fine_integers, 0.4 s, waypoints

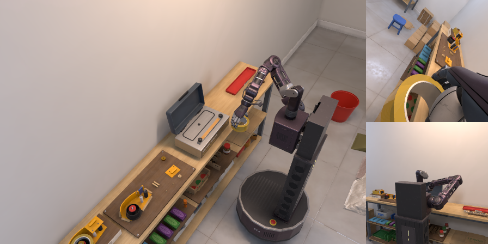R 311 74 944, 0 -1 -100, 16 99 -1, 81, tips 14 -22 98, 18 93 101, 4 94 103, -10 90 102, -23 87 86. Base. Camera -236 1394 2390, 42 -56 -72, -82 -57 -3
31111,7407,94356,2585,31291,-117,8060,1425,-2227,9774,1750,9319,10096,367,9360,10341,-1031,9036,10226,-2326,8686,8632,0,0,0

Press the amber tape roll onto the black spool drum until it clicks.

31130,7461,94428,2584,31285,-140,8060,932,-601,10280,1676,7663,10577,350,8052,10501,-834,7791,10497,-2317,8685,8637,355,11540,24
